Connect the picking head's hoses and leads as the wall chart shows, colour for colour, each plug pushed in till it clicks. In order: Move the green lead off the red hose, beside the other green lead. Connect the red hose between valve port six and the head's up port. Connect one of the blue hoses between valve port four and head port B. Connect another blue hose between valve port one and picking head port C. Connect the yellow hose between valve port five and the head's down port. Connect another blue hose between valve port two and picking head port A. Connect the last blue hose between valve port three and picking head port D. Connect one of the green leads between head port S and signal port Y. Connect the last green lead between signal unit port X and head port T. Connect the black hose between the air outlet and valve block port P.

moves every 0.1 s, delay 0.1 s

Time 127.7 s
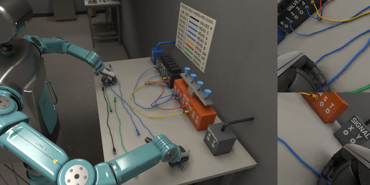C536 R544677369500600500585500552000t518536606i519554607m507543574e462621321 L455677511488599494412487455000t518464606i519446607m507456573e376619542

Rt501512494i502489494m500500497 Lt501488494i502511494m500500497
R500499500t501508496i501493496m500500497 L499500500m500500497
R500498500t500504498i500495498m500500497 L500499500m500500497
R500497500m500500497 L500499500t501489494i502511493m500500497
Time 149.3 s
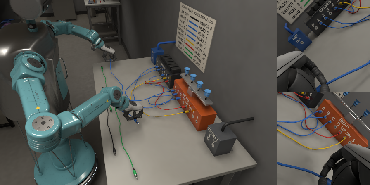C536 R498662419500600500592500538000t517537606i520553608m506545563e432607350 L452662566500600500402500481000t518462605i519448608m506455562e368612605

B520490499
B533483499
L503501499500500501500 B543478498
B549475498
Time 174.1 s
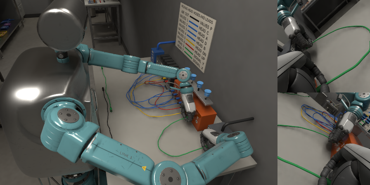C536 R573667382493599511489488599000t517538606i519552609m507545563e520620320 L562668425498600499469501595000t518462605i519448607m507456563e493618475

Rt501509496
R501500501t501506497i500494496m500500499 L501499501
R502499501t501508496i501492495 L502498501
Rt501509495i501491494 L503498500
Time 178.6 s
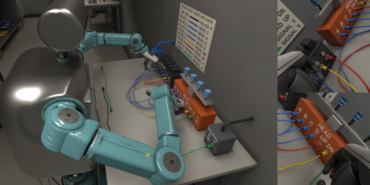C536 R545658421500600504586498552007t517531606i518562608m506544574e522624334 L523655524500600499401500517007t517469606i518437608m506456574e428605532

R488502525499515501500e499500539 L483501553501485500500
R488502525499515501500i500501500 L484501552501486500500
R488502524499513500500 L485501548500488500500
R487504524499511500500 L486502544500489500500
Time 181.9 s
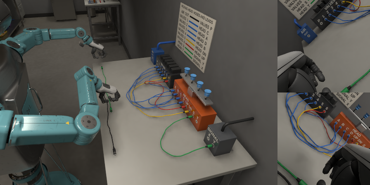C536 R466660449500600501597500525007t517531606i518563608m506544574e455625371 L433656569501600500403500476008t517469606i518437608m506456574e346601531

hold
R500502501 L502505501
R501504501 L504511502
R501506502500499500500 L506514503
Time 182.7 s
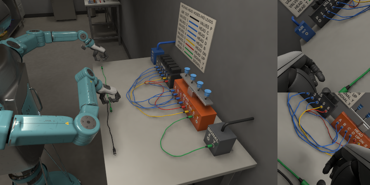C536 R466662449500600501597500526007t517531606i518563608m506544574e454626371 L435662570500600500403500476008t517469606i518437608m506456574e349604531

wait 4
L501500500
R501500500
hold
hold
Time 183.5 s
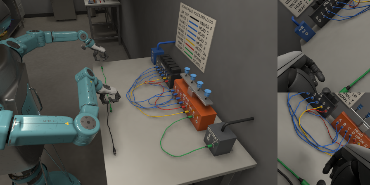C536 R466662449500600501597500526007t517531606i518563608m506544574e454626371 L435662570500600500403500476008t517469606i518437608m506456574e350605531

hold
R498507505500501501500 L500507495
R497514509500502501500i500499499e496499509 L501515491
R496520511499503500500i500499500e497496511 L501522489500499500500
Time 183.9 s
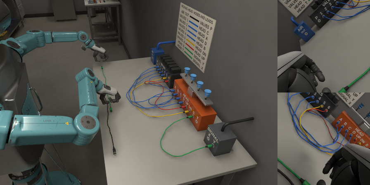C536 R466664450499600501597501525007t517531606i518563608m506544574e454627371 L435664569501600500403500476008t517469606i518437608m506456574e349605531

R497523511e497495511 L501524488
R497523509500502500500e498495509 L501523490
R498519506e499495507 L501520493
R499515503t500501500e499499504 L500516496500499501500
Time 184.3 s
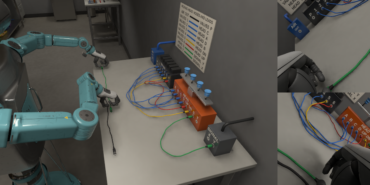C536 R465673454499600500598501522007t517531606i518563608m506544574e453625376 L436673564501600500403500475008t517469606i518437608m506456574e349607531

R500511501 L500511499
R500506500 L500506500500500500500
R500502500
hold
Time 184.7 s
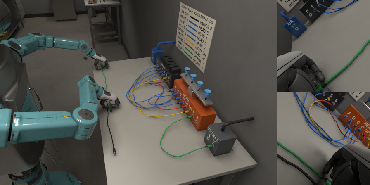C536 R464677455499600500598501522006t517532606i518563608m506544574e452625377 L436677564500600500403500474008t517469606i518437608m506456574e350609530

Rt500502501i500497500 Lt500497500i500503500
Rt500504501i500495500 Lt500495500i500505500
Ri500495500
Ri501495500 Li500505500
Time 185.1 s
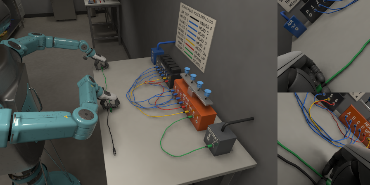C536 R464677455499600500598501522003t517533606i518560608m506544574e452625377 L436677564500600500403500474003t517466606i518440608m506456574e350609530

Rt501503500i501495500 Lt500498500i500505500
Ri501495500 Li500505500
Rt500502500i500495499 Lt500498500i500505500
Rt500501500i500499499 Lt501500499i501502499
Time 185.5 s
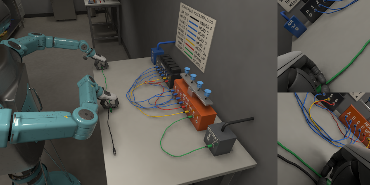C536 R464677455499600500598501522000t518536606i519554609m506544574e452625377 L436677564500600500403500474000t517464607i519445608m506456574e350609530

Rt501503498i501495497m500500499 Lt501495496i501506496m500500498
Rt501508495i502491494m500500497 Lt501490493i502509493m500500497
Rt502512493i503487492 Lt501488493i502512493m500500497
Rm500500497 Lm500500497
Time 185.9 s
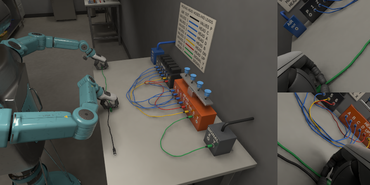C536 R464677455499600500598501522000t518537605i520552607m506544572e452625377 L436677564500600500403500474000t518463605i519447607m506456571e350609530

R500499500m500500497 L500498500m500500497
Rm500500497 Lt502489495m500500497
R500497500m500500497 L501497500m500500497
R500492501t501512494m500500497 L501492499i501511493m500500497
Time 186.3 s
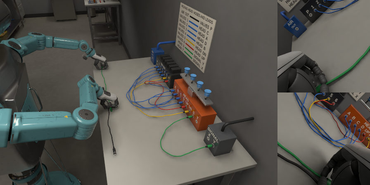C536 R464677455499600500598501522000t518537605i519552607m506544569e452625377 L436677564500600500403500474000t517462605i520448607m506456568e350608530

R500486502500499500500 L501486497500502500500
R498479506500497500500m500500497 L501479494500504500500t502488494m500500497
R498474510500495500500 L502474490500506500500
R497473514500493499500i503488492m500500497e504478508 L503474487500508500500
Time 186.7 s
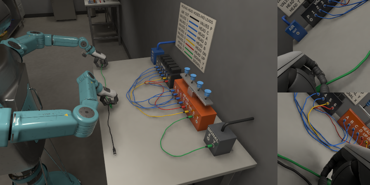C536 R464670457499600500597501524000t518538605i519552608m506544565e453623378 L436670562500600500402500478000t517462605i520448607m506456564e349606531

R497477514500492500500e505475508 L503477487500508500500m500499499
R498486509500495500500e504483504 L502486492500505500500
hold
L501500499
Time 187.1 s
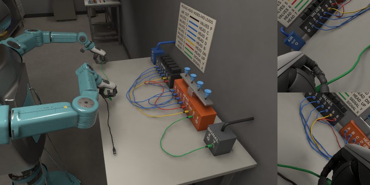C536 R463662461500600500595500532000t517538605i519552608m506544563e454614381 L437662558500600501401500487000t517462605i520447608m506455563e347604531

hold
hold
R500499500 L491499498
R500498500 L481498495
R500496500 L474497494
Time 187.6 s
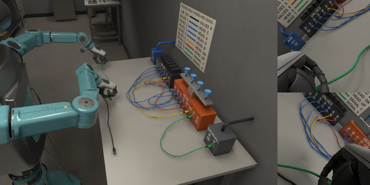C536 R463662461500600500595500532000t517538605i519552608m506544563e454614381 L436662557500600500401500487000t517462605i520447608m506455563e346603531

L475497494
R501498500 L484499496
hold
R500500500
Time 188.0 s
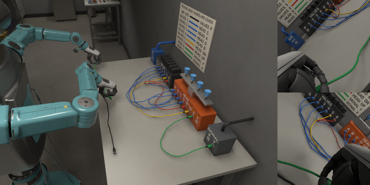C536 R463661461500600500595500532000t517538605i519552608m506544563e455614381 L427661555500600501401500487000t517462605i520447608m506455563e337596530

hold
L500499500
B503500499
R500500500 B512499495
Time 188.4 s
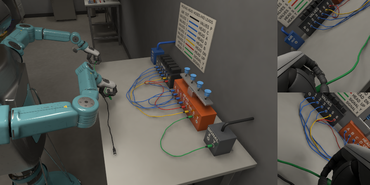C536 R463661461500600500595500532000t517538605i519552608m506544563e455614381 L427661555500600500401500487000t517462605i520447608m506455563e337596530

B525499488
B538498482
B548498478
B555497475
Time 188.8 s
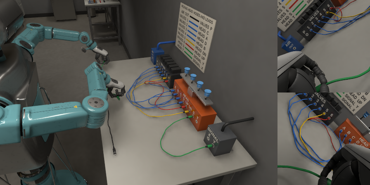C536 R478661460500600500596500528000t517538605i519552608m506544563e464614380 L445661555500600500400500491000t517462605i520447608m506455563e351596533

B560497473
B562496472
B561496472
B557497473
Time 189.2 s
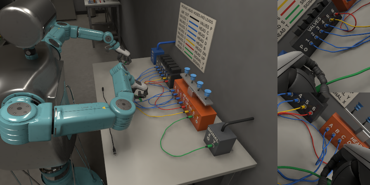C536 R509661456500600500598500520000t517538605i519552608m506544563e487614378 L484661554500600500400500499000t517462605i520447608m506455563e387596540

B551497476
B542498481
B530498486
B517499491
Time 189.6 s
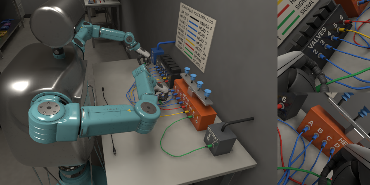C536 R534661451499600500599501514000t517538605i519552608m506544563e508614374 L516661550500600500400500506000t517462605i520447608m506455563e420596543

B506500497
hold
hold
hold
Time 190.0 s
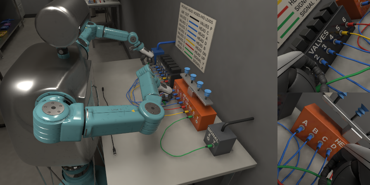C536 R536661450500600500599500513000t517538605i519552608m506544563e512614373 L519661550500600500400500507000t517462605i520447608m506455563e427596543

hold
hold
hold
R502500493500495500500 L502500490500504500500
R505500486501490500500 L504500479500508500500
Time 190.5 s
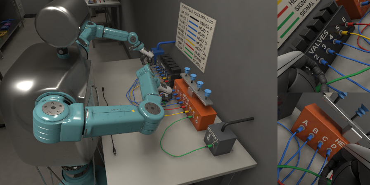C536 R536661450500600500599500513000t517538605i519552608m506544563e512614373 L519661550500600500400500507000t517462605i520447608m506455563e427596543

R508500478501486499500 L506499468500511500500
R509500475501483499500 L507499463499513499500
R509500474501482500500 L508500462499514499500
R510499474501481500500 L508500462499514500500
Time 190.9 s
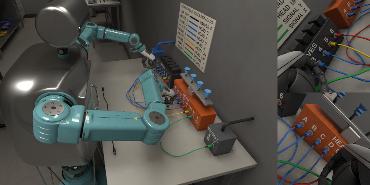C536 R539661443501600501595499531000t517538605i519552608m506544563e515614360 L522661538501600500402501521000t517462605i520447608m506455563e428598543

R510499474501481500500 L509499461499515500500
R510500474501481500500e500495460 L509499461499515499500
R509500474501482500500e499493462 L508500461499514499500
R509500474501482499500e497493464 L508500461499514500500
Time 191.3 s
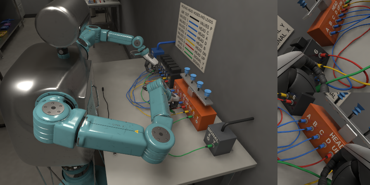C536 R543661432501600503583498556000t517538605i519552608m506544563e516613343 L526661522501600499409502542000t517462605i520447608m506455563e434602543

R510501474501481499500 L509500461499514500500
R511501474501481500500 L509500462499514499500
R511501474501482500500 L509500462500515499500
R511500474501482500500 L509499462500515500500
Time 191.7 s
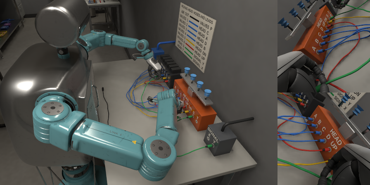C536 R547661421501600504565496576000t517538605i519552608m506544563e514610329 L529661505502600497419503559000t517462605i520447608m506455563e442608541

R511501474501481500500 L509500461499514500500
R511501475501481499500 L510500461499514499500e526510489
R512502475501481499500 L510501462499514499500
R512503474501481500500 L510500462499514500500
